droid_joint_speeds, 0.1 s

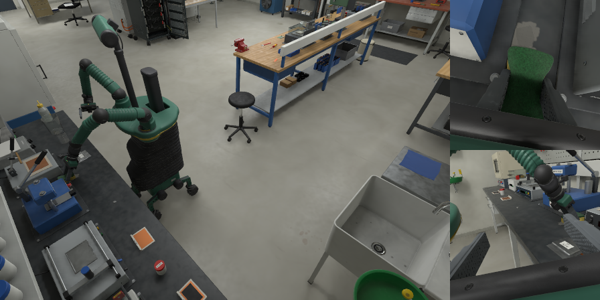R joints 65 41 5 126 48 91 5, 317 -246 193, 34 93 -9, 93 -33 12, 110. L joints 11 57 35 94 79 -29 93, 672 86 23, 58 1 -82, 1 -100 0, 44. Torso joints 659. Base. Camera 635 1687 1328, -49 -54 -68, -73 68 -1

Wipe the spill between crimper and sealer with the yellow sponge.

[0.00, 0.00, 0.00, 0.00, 0.00, 0.00, 0.00, 0.00, 0.08, -0.20, 0.03, 0.56, -0.56, -0.07, 0.70, 0.62, 0.000, 0.000, 0.000, 0.00]
